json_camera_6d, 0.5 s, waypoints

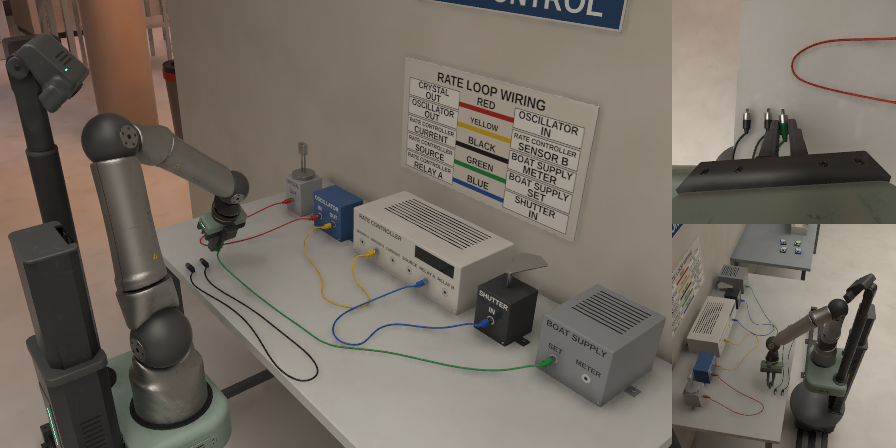R -309 53 1631, -31 62 72, 75 -30 59, 12. Base. Camera 846, 0 -89 -46
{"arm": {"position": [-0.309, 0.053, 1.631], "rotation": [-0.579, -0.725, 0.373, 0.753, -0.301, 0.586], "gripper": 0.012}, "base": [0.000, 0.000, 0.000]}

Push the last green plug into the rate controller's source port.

{"arm": {"position": [-0.220, -0.018, 1.599], "rotation": [-0.321, -0.794, 0.516, 0.933, -0.172, 0.316], "gripper": 0.000}, "base": [0.000, 0.000, 0.000]}
